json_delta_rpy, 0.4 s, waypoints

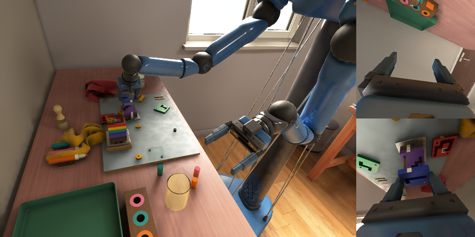R 706 -199 138, 8 -46 -89, 98 18 0, 67. L 487 341 267, 91 28 -31, -33 93 -13, 94. Base. Camera 715 651 626, -25 -77 -59, -97 24 9

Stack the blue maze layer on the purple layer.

{"right": {"position": {"x": 0.4, "y": 0.2, "z": -5.6}, "rotation": {"roll": 0.0, "pitch": -0.1, "yaw": 0.0}, "grip": 0.61}, "left": {"position": {"x": 0.6, "y": -0.2, "z": -0.4}, "rotation": {"roll": 0.0, "pitch": 0.1, "yaw": 0.0}}, "base": {"forward": 0.1, "left": -0.1, "turn_left": 0.0}}
